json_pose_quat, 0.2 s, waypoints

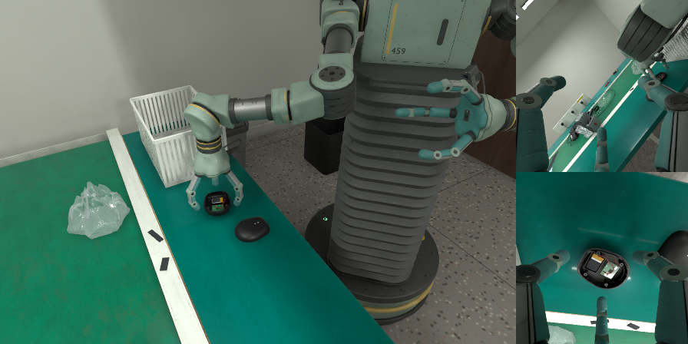R 478 -441 36, 0 0 -100, 91 42 0, 101, tips 0 -60 146, 50 29 147, -50 29 147. L 470 -6 310, 40 -92 5, -87 -39 -29, 116, tips 0 66 147, 57 -33 147, -57 -33 147. Camera 1107 -109 625, -76 -26 -59, -30 95 -3
{"right": {"position": [0.478, -0.441, 0.036], "rotation": [0.001, 0.537, 0.844, -0.001], "gripper": 0.101, "thumb": [0.000, -0.060, 0.146], "index": [0.050, 0.029, 0.147], "middle": [-0.050, 0.029, 0.147]}, "left": {"position": [0.470, -0.006, 0.310], "rotation": [0.302, 0.515, -0.460, 0.658], "gripper": 0.116, "thumb": [0.000, 0.066, 0.147], "index": [0.057, -0.033, 0.147], "middle": [-0.057, -0.033, 0.147]}}

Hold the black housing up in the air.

{"right": {"position": [0.478, -0.440, 0.024], "rotation": [0.001, 0.533, 0.846, -0.001], "gripper": 0.093, "thumb": [0.000, -0.057, 0.146], "index": [0.045, 0.027, 0.147], "middle": [-0.045, 0.027, 0.147]}}
